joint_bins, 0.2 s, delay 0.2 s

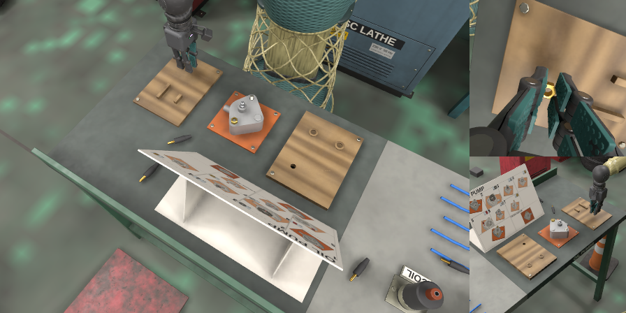R joints 142 57 39 130 107 72 -19, 552 -284 60, 0 -1 -100, 97 -23 0, 13. Torso joints 526. Camera 1184 45 824, -43 -12 -89, -27 96 0

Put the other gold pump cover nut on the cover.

117 115 144 122 133 128 58 0 128
